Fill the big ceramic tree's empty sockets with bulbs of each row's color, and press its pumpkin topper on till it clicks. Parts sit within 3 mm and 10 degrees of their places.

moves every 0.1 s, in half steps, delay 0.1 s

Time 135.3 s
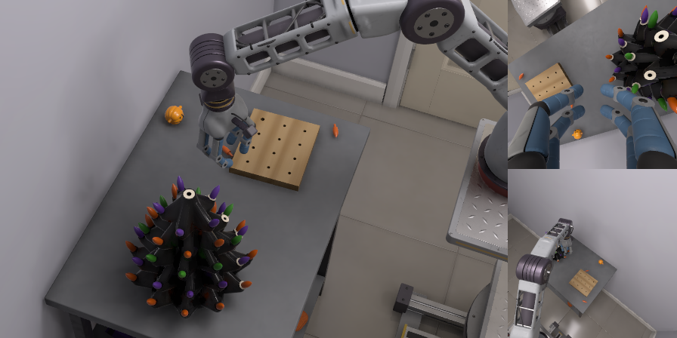C552 R501824516513599502425511435024t518480646i518520647m482520647r482480646e582733524

R495534545507576505500
R495534545507576505500
R495534543507576505500
R497534543505578506500
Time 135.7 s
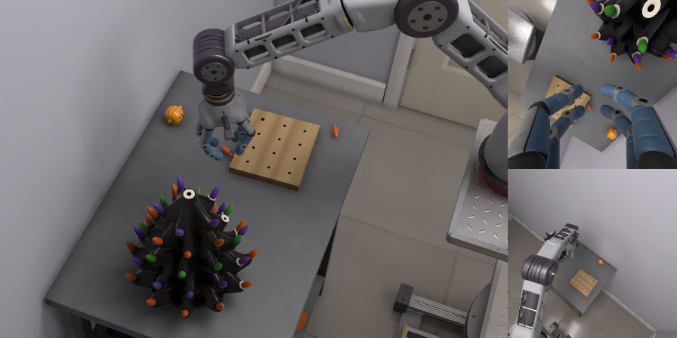C552 R500832525510599499402510483024t518480646i518520647m482520647r482480646e581734528

R497534543505578506500
R497532545507578505500
R497534543507576505500
R497536543505576506500
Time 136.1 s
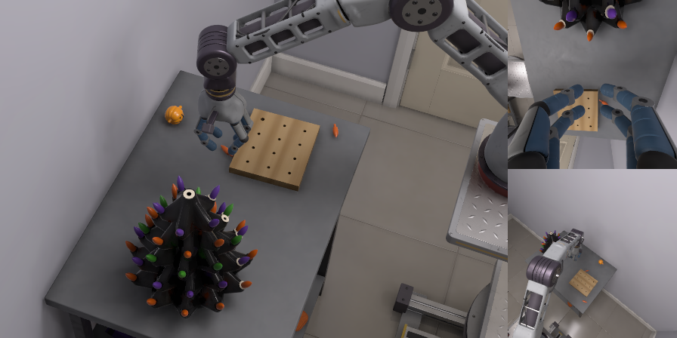C552 R499839534506600498407507536024t518480646i518520647m482520647r482480646e580735533

R499536542505576506500
R497538543505578506500
R497536545505578506500
R497538545503576506500
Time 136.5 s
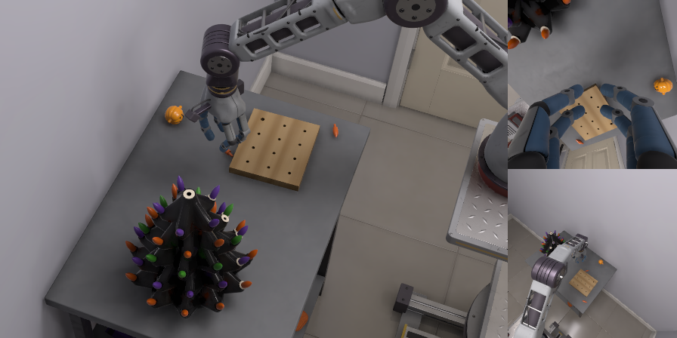C552 R498846542502600499439502579024t518480646i518520647m482520647r482480646e579736537

R499534544503576506500
R499534540503578506500
R499532542503578506500
R497532543503576506500
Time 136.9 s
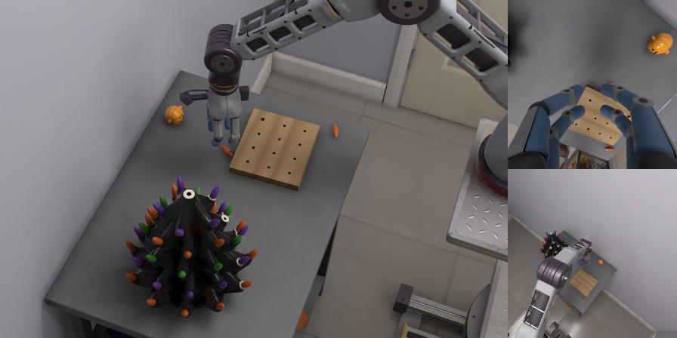C552 R498853551499600501488499599024t518480646i518520647m482520647r482480646e577739541

R497532543503576506500
R497534543501578506500
R498540538501572506500
R500546534500564504500
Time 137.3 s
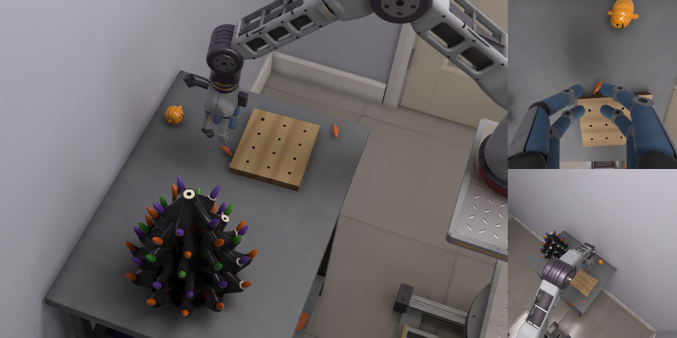C552 R497860560496600503540499591024t518480646i518520647m482520647r482480646e576742545

R501550524500544504500
R499552512
R500542502500506500500
R500528500
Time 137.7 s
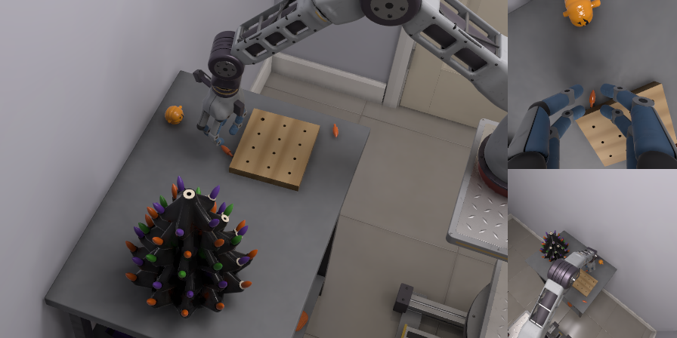C552 R497869565494600504567500574024t518480646i518520647m482520647r482480646e572747548

R500512500
R500506500
hold
hold
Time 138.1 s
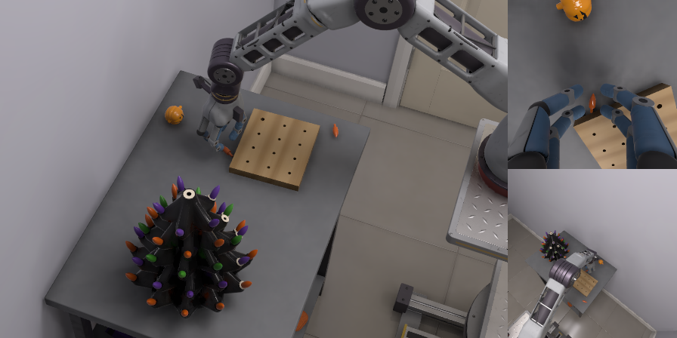C552 R497873565495600504568500573024t518480646i518520647m482520647r482480646e571749548

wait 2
R500504498
R500508498
R500512500
R500510500
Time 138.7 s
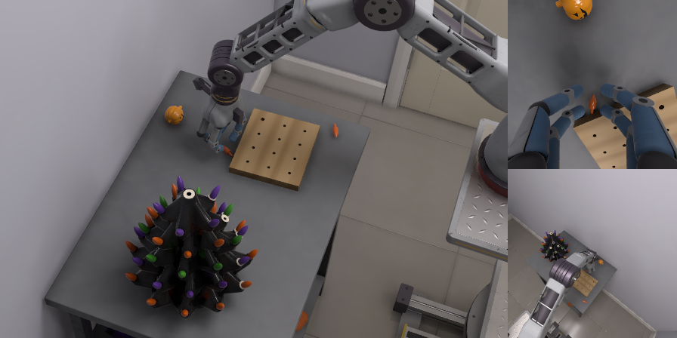C552 R497874565495600504568500573024t518480646i518520647m482520647r482480646e570750548

R500510500
R500510500
R500510500
R500510500
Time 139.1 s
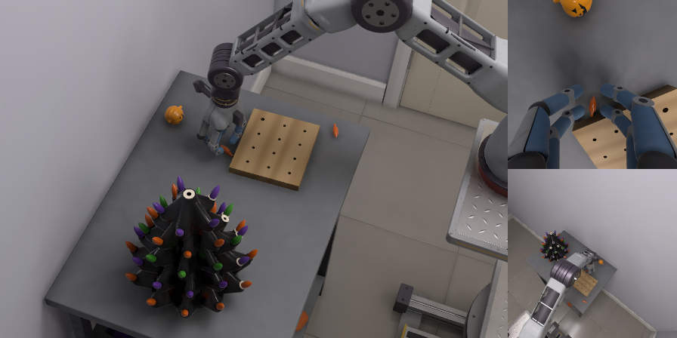C552 R497877565495600504568500573024t518480646i518520647m482520647r482480646e570751548

R500510500
R500512500
R500510500
R500508500
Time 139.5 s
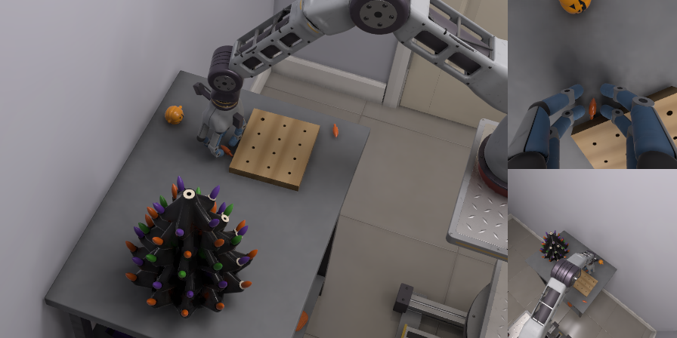C552 R497879565495600504568500573024t518480646i518520647m482520647r482480646e569752549

R500506500
hold
R500504500
R500504500
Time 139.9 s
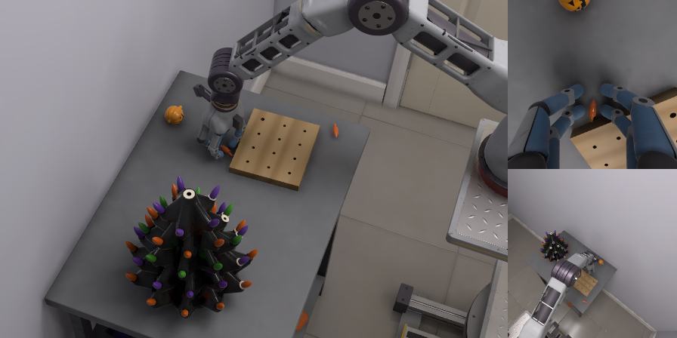C552 R497880565495600504568500573024t518480646i518520647m482520646r482480646e568753549

R500506500
R500500500
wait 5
Rt500502500i500497500m500497500r500502500
Rt500504500i500495500m500495500r500505500
Rt500504500i500495500m500495500
Rt500504500i500495500m500495500r500505500
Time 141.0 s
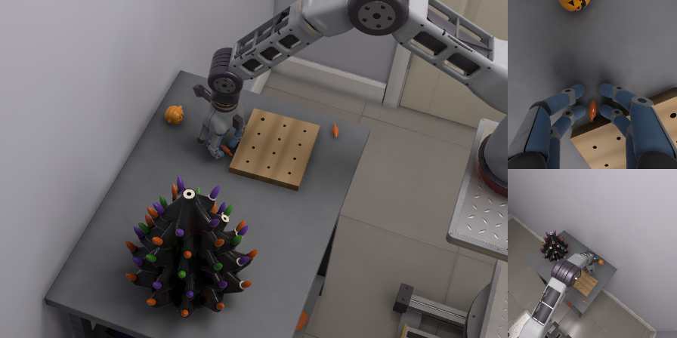C552 R497880565495600504568500573020t518482646i518518647m482518647r482482646e568753549

Rt500504500i500495500m500495500r500505500
Rt500504500i500495500m500495500r500505500
Rt500504500i500495500m500495500r500505500
Rt500504501i500495500m500500499r500500499
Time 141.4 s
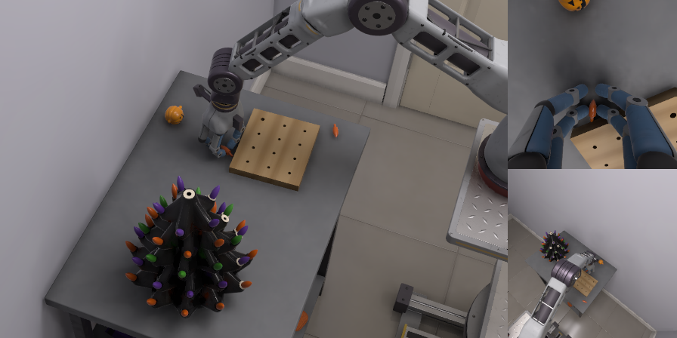C552 R497880565495600504568500573009t518487646i518512647m482513647r482487647e568753549

Rt500504500i500495500m500500499r500500499
Rt500505500i500495500
Rt500502500i500499500m500499500r500501500
Rt500503498i500495497m500493498r500506498
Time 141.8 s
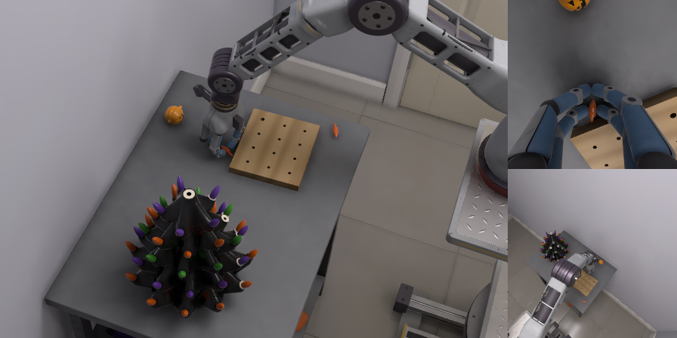C552 R497880565495600504568500573000t518492647i518506647m482513647r482486646e568753549

R500496500t500506497i500490495m500489496r500511496
R500486500t500507496i500489494m500489495r500512495
R500468500500498502500t500502499i500497498m500496498r500505498
R500450500500496502500
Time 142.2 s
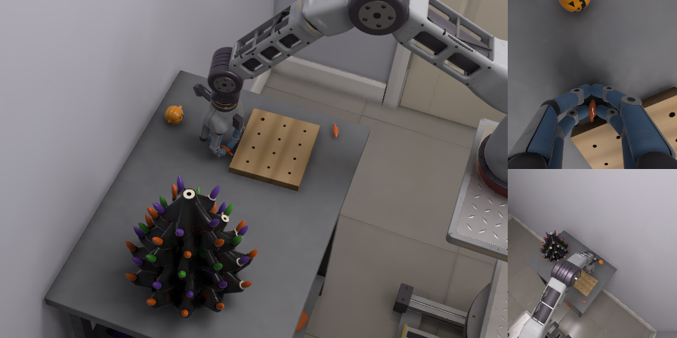C552 R497879565495600504568500573000t518493646i518505646m482511646r482488646e569752549

R502442502496490502500m500496499
R504452504491480507500
R507466509487470512500
R510478513484462516500
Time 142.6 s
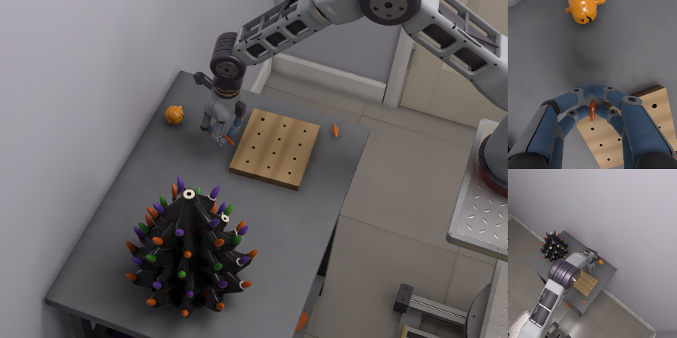C552 R497869565492600501562504578000t518493646i518506646m482512646r482488646e573746549

R510482517484456518500
R510486519484454522500
R510484519484456522500
R514484517484456522500
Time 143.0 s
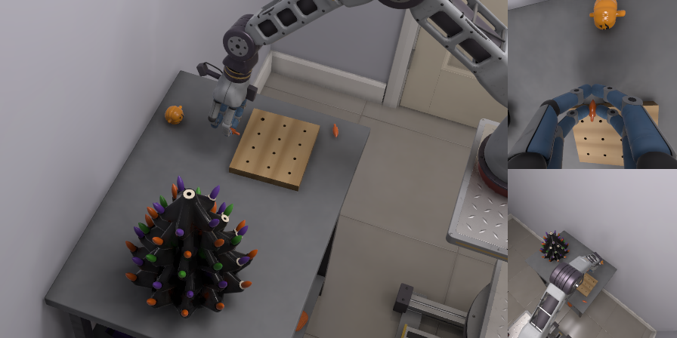C552 R499865568481597487536519591000t518493646i518506646m482512646r482488646e578741555

R514484515485456524500
R515484512483454526500
R515486512483452528500
R519486512482452532500
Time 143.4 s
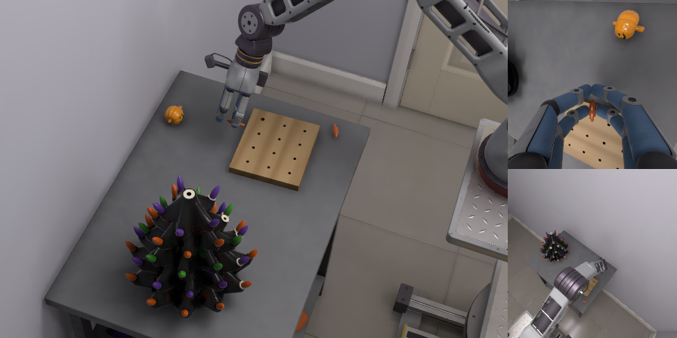C552 R502861570472591470503532595000t518493646i518506646m482512646r482488646e583739562

R521490512482452538500t500501499
R524490513481452542500
R525492511479452547500t500502499
R529494511478452553500
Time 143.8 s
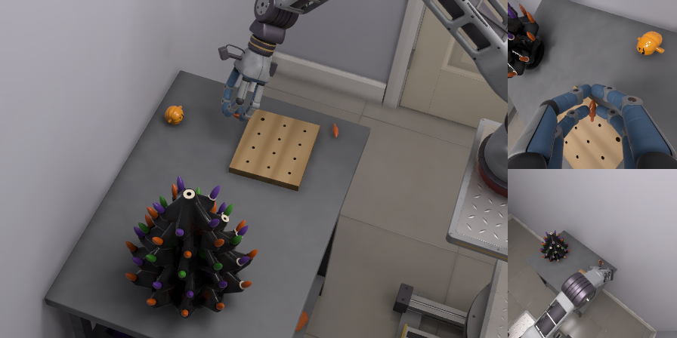C552 R505859572465579449464538585000t518492646i518506646m482512646r482488646e585741572

R531498507478454559500
R533498504479456561500
R532498500479456561500
R532496500479458563500
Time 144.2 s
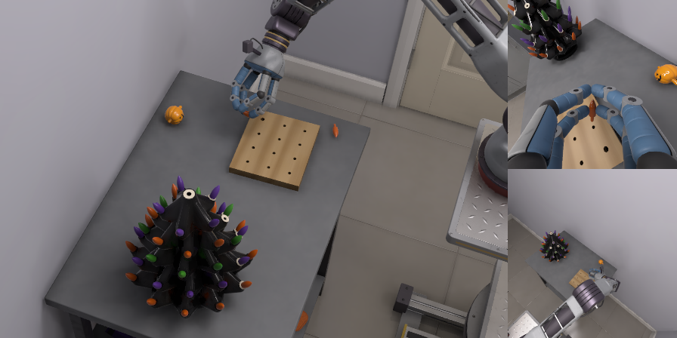C552 R511857573458555427427528562000t518492646i518506646m482512646r482488646e586749583

R530500499478464559500
R528510499482472550500
R520524500486480536500
R512538499492488521500
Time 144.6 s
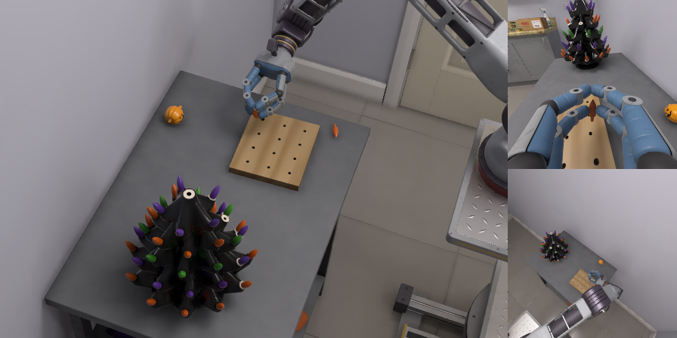C552 R518856572462528412408501540000t518492646i518506646m482512646r482488646e584762592

R504542498
R502534498
R500520500
hold
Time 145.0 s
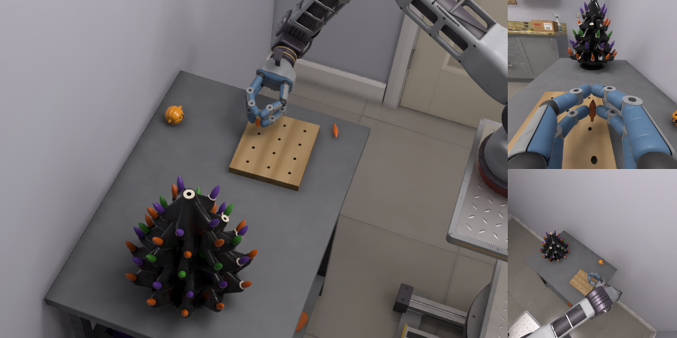C552 R519863572465521409406493535000t518492646i518506646m482512646r482488646e581771596

hold
R500500500
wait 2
R500502500
R502504500
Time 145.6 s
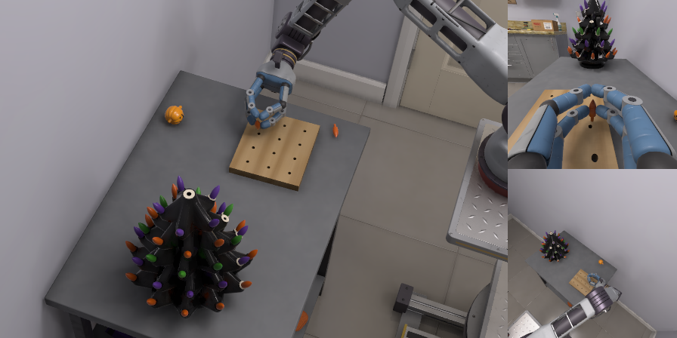C552 R519864572465521409406494535000t518492646i518506646m482512646r482488646e581772596

R504508500
R504510500
R502510500
R502508502
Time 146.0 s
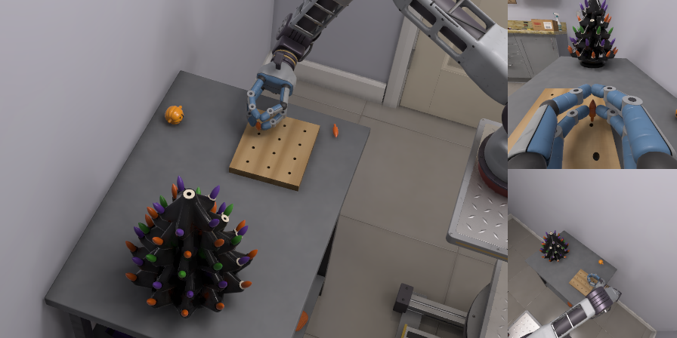C552 R520866572465521409406494535000t518492646i518506646m482512646r482488646e581773596

R500508502
R500506500
R500504498
R500502500
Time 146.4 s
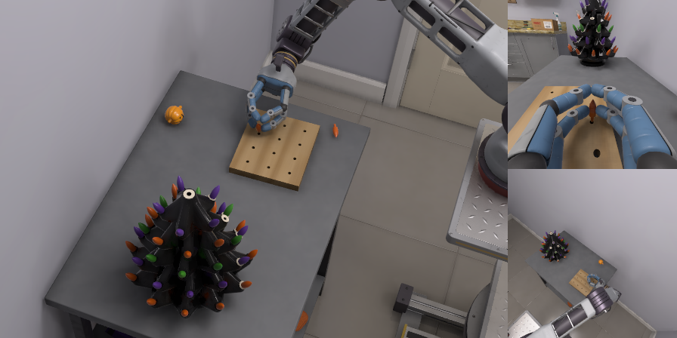C552 R520867572465521409406494535000t518492646i518506646m482512646r482488646e581774596

R500504500
R500504500
hold
R500502502
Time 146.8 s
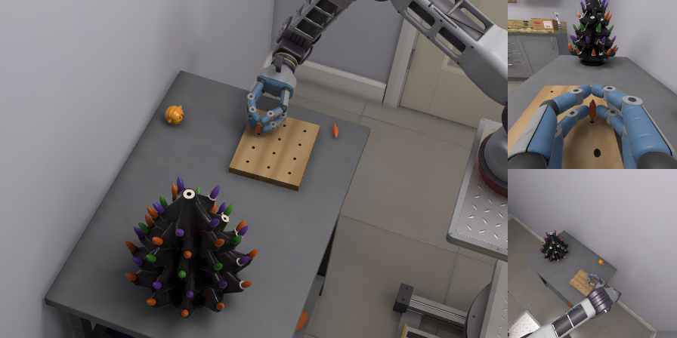C552 R520868572465521409406494535000t518492646i518506646m482512646r482488646e581775597

R500502502
R500504500
hold
R500502500
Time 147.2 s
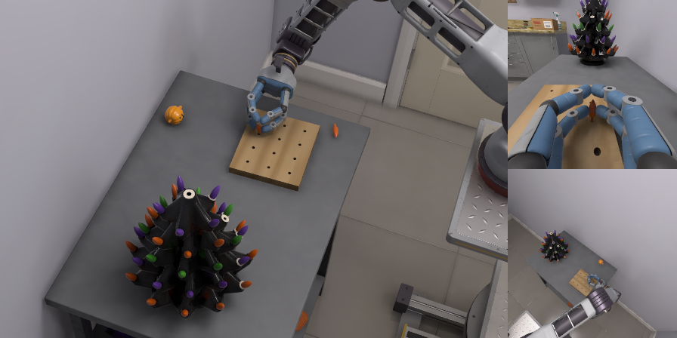C552 R520868572465521409406494535000t518492646i518506646m482512646r482488646e581775597

hold
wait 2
R500502500
R500502502
R500502504
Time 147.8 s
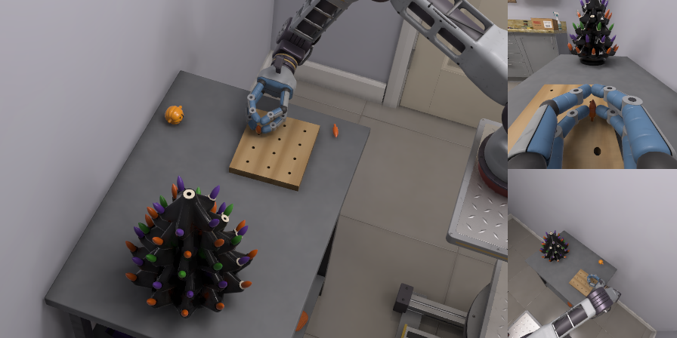C552 R520869572465521409406494535000t518492646i518506646m482512646r482488646e581775597

R502502504
R502502504
hold
R500502504
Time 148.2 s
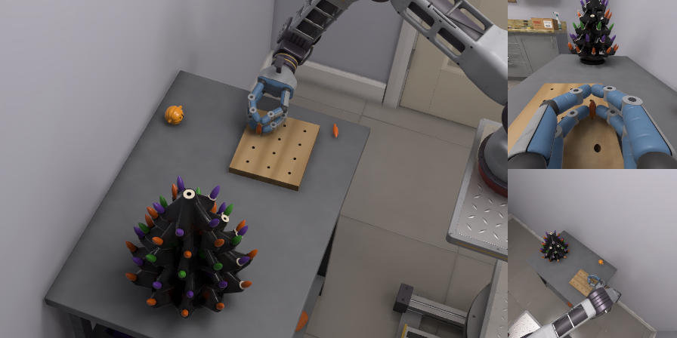C552 R520869573465521409406494535000t518492646i518506646m482512646r482488646e581776597

hold
hold
R500502500
R500504500
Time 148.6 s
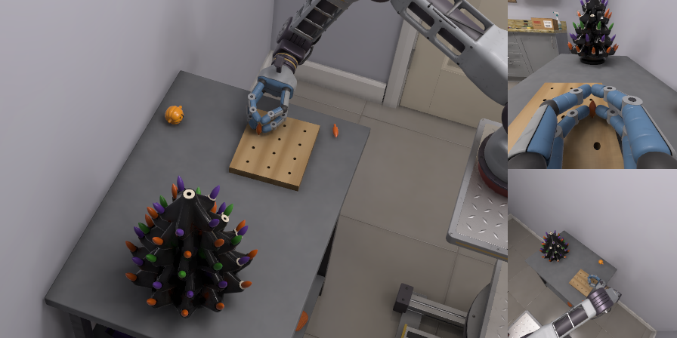C552 R520869573465521409406494535000t518492646i518506646m482512646r482488646e581776597

R500506500
hold
R500504500
hold
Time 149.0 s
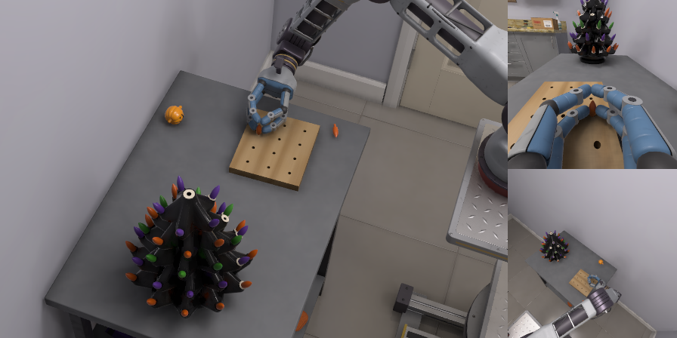C552 R520870573465521409406494535000t518492646i518506646m482512646r482488646e581777598

hold
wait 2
Ri500497499m500496498r500504498
Rt500497500i500503500m500500499r500500499
Rt500491501i500511501m500505500r500495500
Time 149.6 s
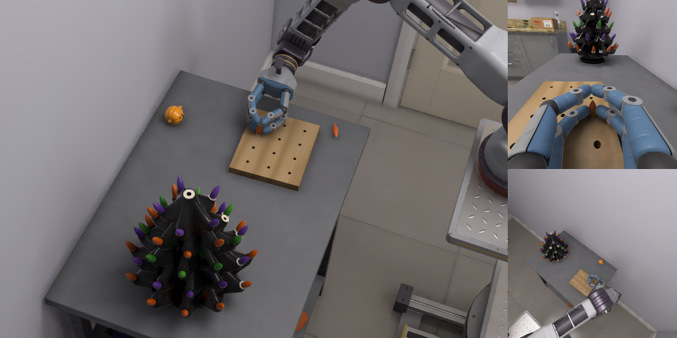C552 R520870573465521409406494535000t518492646i518506646m482512646r482488646e581777598

Rt500488501i500514501m500507501r500493501
Rm500507501r500493501
Rt500496500r500496500
Rm500502500
